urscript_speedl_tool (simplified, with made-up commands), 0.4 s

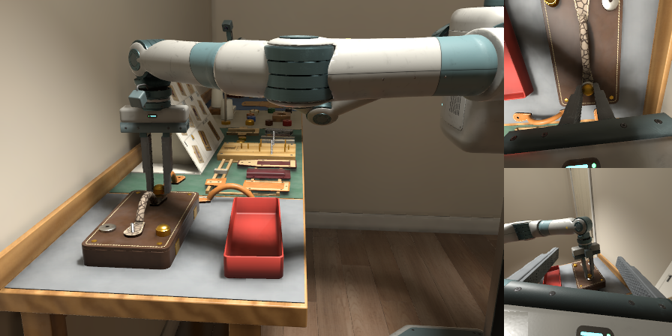R -122 116 1199, -35 7 -93, -90 26 36, 128. L -192 332 967, 0 100 0, -100 0 1, 24. Base. Camera 398, 0 29 96, 100 0 0

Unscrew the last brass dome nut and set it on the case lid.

right: speedl(in_tool([0.000, 0.000, 0.000, 0.00, 0.00, 0.00]), a=5)
right: rq_move(0)
left: speedl(in_tool([-0.001, 0.001, -0.001, 0.00, 0.00, -2.07]), a=5)
left: rq_move(232)
set_base([0.000, 0.000, 0.000])
